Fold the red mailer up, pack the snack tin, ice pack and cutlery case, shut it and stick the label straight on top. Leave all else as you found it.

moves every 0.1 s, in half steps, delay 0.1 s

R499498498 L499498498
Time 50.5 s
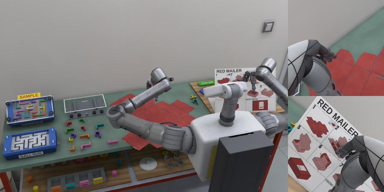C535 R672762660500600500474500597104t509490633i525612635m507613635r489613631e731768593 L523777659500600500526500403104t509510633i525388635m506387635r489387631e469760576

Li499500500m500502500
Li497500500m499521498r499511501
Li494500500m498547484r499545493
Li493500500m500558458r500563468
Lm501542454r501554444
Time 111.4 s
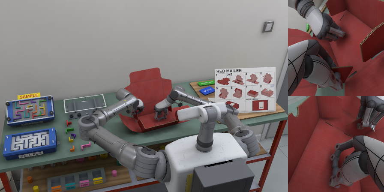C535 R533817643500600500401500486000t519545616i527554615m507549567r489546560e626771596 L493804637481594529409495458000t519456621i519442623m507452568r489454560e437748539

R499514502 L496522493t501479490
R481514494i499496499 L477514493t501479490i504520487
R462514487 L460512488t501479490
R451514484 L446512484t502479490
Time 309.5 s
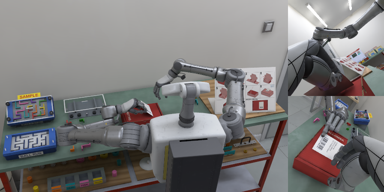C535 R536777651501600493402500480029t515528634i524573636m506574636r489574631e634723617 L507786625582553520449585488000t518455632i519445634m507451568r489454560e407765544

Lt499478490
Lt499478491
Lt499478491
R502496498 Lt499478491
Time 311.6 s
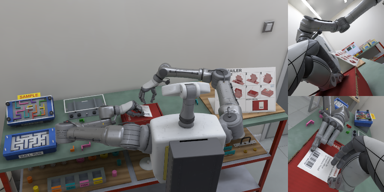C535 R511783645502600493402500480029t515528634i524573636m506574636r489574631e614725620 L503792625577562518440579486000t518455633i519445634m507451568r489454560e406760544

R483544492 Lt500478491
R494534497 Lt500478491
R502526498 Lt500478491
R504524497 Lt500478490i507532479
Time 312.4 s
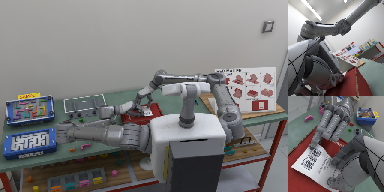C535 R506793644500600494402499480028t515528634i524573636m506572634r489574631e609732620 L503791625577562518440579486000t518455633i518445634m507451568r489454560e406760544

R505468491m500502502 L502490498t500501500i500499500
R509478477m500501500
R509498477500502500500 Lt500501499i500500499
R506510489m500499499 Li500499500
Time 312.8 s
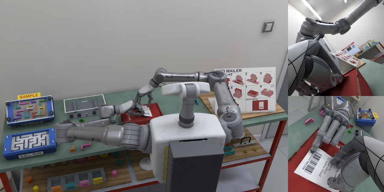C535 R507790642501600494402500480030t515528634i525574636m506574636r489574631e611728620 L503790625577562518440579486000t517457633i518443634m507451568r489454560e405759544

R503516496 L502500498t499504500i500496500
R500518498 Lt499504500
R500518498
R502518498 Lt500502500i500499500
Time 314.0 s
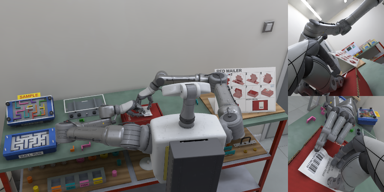C535 R507794641501600494402500481026t515530633i524570635m507573634r489574631e611731620 L503791624577562518440579486001t516463633i518439634m507451568r489454560e406760544

Rt499502500i500501500 L494496497
Rt499497501i500503501 L495496495
Rt499495501i500504501 L493494495t501495498
Rt498494502m500501502 L491494495
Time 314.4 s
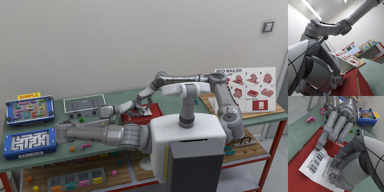C535 R506794641500600494402499480016t517538632i524568634m507571633r489573631e612732620 L502791624577562518440579486000t517461633i518439634m507451568r489454560e405759543

Rt498493502i500504501 L491494495t501494498
Rm500501502 L489494492t501493498
Ri501504501 L489496494t500498499m500500502r500501502
L492498497t499505502i499497501r500501505
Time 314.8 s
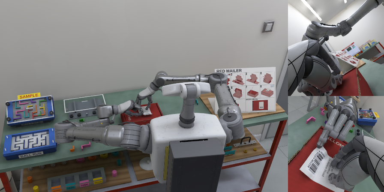C535 R506794641500600494402499481018t516536633i524569635m507572633r489574631e611731620 L500790624577562518440579486000t518457632i518439634m507451568r489454560e405758542

Rt499493502m500502502 L494498499t499507502i499496501m500501507r500503507
L494498499t499506502m500501504r500502507
L492498497t499504501m500501508r500501506
L492498497r500500504
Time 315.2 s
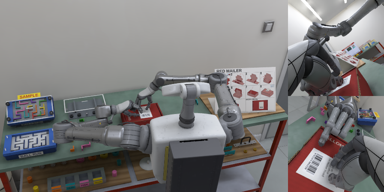C535 R506794641500600494402499481018t516536633i525570635m507572633r489574631e611731620 L498790623577562518440579486002t517462634i517435635m507452573r489457567e404757541

L492498497m500500506
Li499499500r500500501
L498500500
Rt499492501
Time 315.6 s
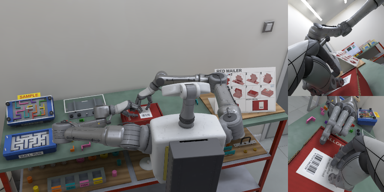C535 R506794641500600494402499481018t516536633i525570635m507572633r489574631e611731620 L496790623577562518440579486004t516464634i517435635m507453580r489457571e403757540

hold
hold
hold
hold
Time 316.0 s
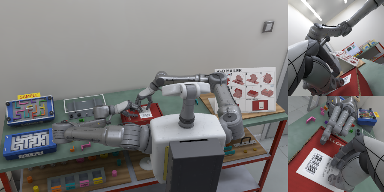C535 R506794641500600494402499481021t516534633i525570635m507572633r489574631e611731620 L496790623577562518440579486005t516464634i517434635m507453580r489457571e403757540

L502498502
hold
hold
hold
L488500496
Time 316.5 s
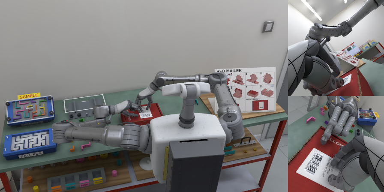C535 R506794641500600494402499481021t516534633i525570635m507572633r489574631e611731620 L496790623577562518440579486005t516464634i517434635m507453580r489457571e403757540

L471496492
L447478487
L430460483
L426446482
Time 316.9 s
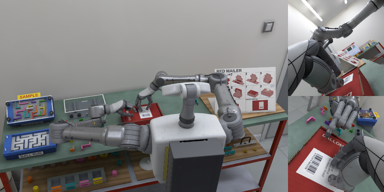C535 R506794641500600494402499481021t516534633i525570635m507572633r489574631e611731620 L487787621577562518440579486005t516464634i517434635m507453580r489457571e401753537

L434442483e485444474
L463460489
L490486497
hold
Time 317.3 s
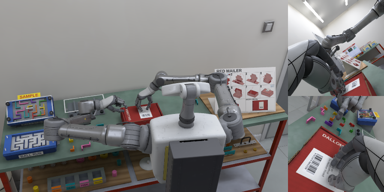C535 R506794641500600494402499481021t516533633i525570635m507572634r489574631e611731620 L475777618577562518440579486005t516464634i517434635m507453580r489457571e398742530

hold
R506494499
R509474495
R509472481t500497501i500501500e504476501
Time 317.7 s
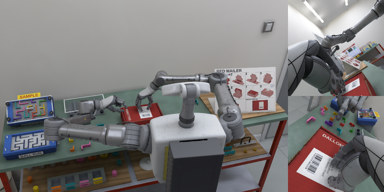C535 R507793641501600493402500481027t515529634i525573635m507573635r489574631e612731620 L475778618577562518440579486005t516464634i517434635m507453580r489457571e398742530

R511484465i500501500
R511494465500498500500
R507498481
hold
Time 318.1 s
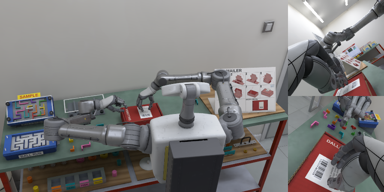C535 R509790635501600494402500480030t515527634i525573635m507573635r489574631e615727620 L475777618577562518440579486005t516464634i517434635m507453580r489457571e398742530

hold
R502498498
R503500494
R506510487
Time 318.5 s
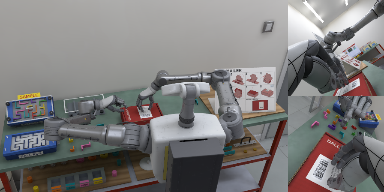C535 R508790635501600493402500480030t515527634i525574635m507573635r489574631e615727620 L475777618577562518440579486005t516464634i517434635m507453580r489457571e398742530

R507522479
R504526482
R503524494
R504518497
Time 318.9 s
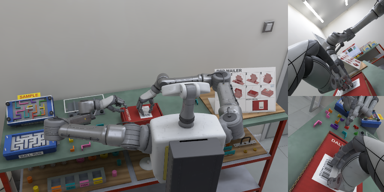C535 R509794633501600494402500480030t515527634i525574635m507573634r489574631e616729620 L475777618577562518440579486005t516464634i517434635m507453580r489457571e398742530

R504514497t500501500m500502501
R504494499
R505474493
R510474471m500501501e508478499
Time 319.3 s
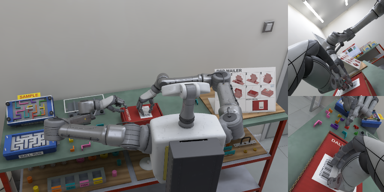C535 R509793633501600494402500480030t515528634i525574635m507574635r489574631e616729620 L475778618577562518440579486005t516464634i517434635m507453580r489457571e398743530

R515490451
R511508463m500499500
R506520487
R500526498
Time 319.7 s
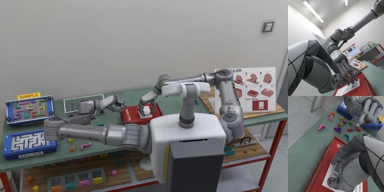C535 R511792626501600494402500480030t515528634i525574635m507574636r489574631e619725620 L475777618577562518440579486005t516464634i517434635m507453580r489457571e398742530

R500524500
R504518499
Rm500502501
hold
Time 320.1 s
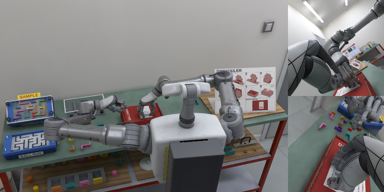C535 R510794626501600494402500480029t515528634i525574635m507572634r489574631e619727620 L475777618577562518440579486005t516464634i517434635m507453580r489457571e398742530

Rm500503502
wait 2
R504494499 L503460480t499504500i499496500
R510468499t500498500i500502500m499506503r500502500 L501420460t499508500i500493500
R537440497t499494500i500506500m499510502r500506500 L503404448t498510500i499490500
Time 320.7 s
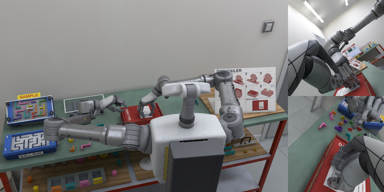C535 R511794626502600494402500480029t515528634i525574635m507573635r489574631e619727620 L475774617577562518440579486006t516465634i517434635m507453580r489457571e397740528

R568424493t499491500i500509500m500508499r500509500e562456486 L505412450t498511500i500489500
R582422493t498490500i500510500m500508499r500510500e569452481 L506446469t498511500i500489500
R583422495t498489500i500511500m501508499r500511500 L503480490i500492500
R581424497t499491500i500509500m500508500r500509500
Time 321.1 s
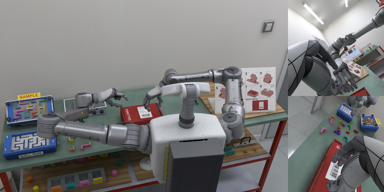C535 R522779625501600494402499480047t513520634i525582636m506583636r489583632e631718617 L475757608576562519439578486025t514478634i516421635m507453580r489457571e396727518

R573428496
R547454496
R519482496
hold
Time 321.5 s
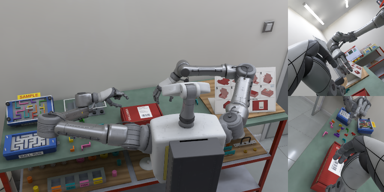C535 R537766625501600494402499480064t512511634i525591636m506591636r489592632e645712611 L475757608577562518440579486031t513482634i516416635m507453580r489457571e396727519

L502500498
hold
hold
R504498497
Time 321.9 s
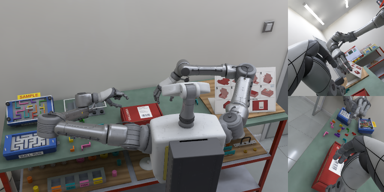C535 R537765625501600493402500480064t512511634i525591636m506591636r489592632e644712611 L475757608577562518440579486032t513482634i516416635m507453580r489457571e396727519

L504498497
L503498496
R502500498
hold
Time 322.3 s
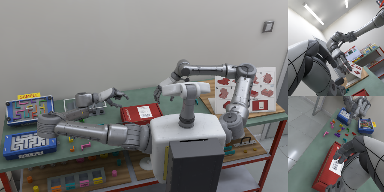C535 R537765625501600493402500480064t512511634i525591635m506591636r489592632e645712611 L475757608577562518440579486032t513482634i516416635m507453580r489457571e396727518

hold
hold
hold
hold
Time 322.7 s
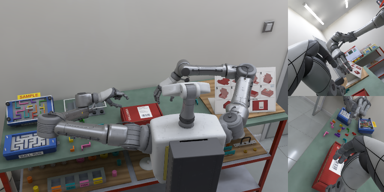C535 R537766625501600493402500480064t512511634i525591636m506591636r489592632e645712611 L475757608577562518440579486032t513482634i516416635m507453580r489457571e396727518

hold
hold
hold
hold
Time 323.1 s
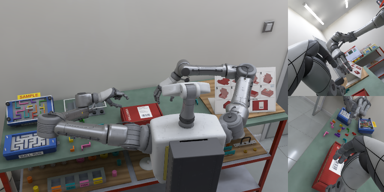C535 R537766625501600493402500480064t512511634i525591636m506591636r489592632e645712611 L475757608577562518440579486032t513482634i516416635m507453580r489457571e396727518

done
